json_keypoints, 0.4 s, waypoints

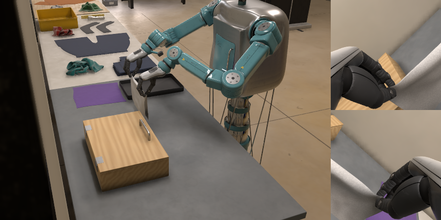R 586 -96 1027, 20 0 -98, 98 -3 20, 0, tips 16 42 123, 21 55 124, 4 53 124. L 584 130 1026, 20 0 -98, -98 3 -20, 0, tips 16 -42 123, 21 -56 125, 4 -54 123. Base. Camera 991 1511 1736, -30 -82 -48, -94 34 0
{"right": {"points": [561.9, -95.2, 1144.6, 575.9, -95.4, 1025.0, 595.5, -96.1, 1029.0], "thumb": [15.7, 41.6, 122.7], "index": [20.9, 54.9, 124.5], "middle": [4.0, 52.7, 123.8]}, "left": {"points": [560.9, 130.0, 1143.3, 574.7, 130.1, 1023.7, 594.3, 129.5, 1027.6], "thumb": [15.6, -42.4, 122.6], "index": [20.7, -56.1, 124.6], "middle": [3.9, -53.8, 122.8]}, "base": [0.0, 0.0, 0.000]}

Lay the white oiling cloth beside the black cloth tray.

{"right": {"points": [550.5, -98.8, 1104.7, 568.2, -98.7, 985.6, 587.7, -99.0, 990.2], "thumb": [16.8, 53.8, 117.8], "index": [20.2, 44.9, 120.5], "middle": [4.2, 50.6, 122.6]}, "left": {"points": [548.3, 126.3, 1103.2, 565.9, 126.1, 984.0, 585.4, 125.8, 988.6], "thumb": [17.0, -55.1, 117.5], "index": [20.3, -46.4, 121.0], "middle": [4.0, -52.9, 122.3]}}
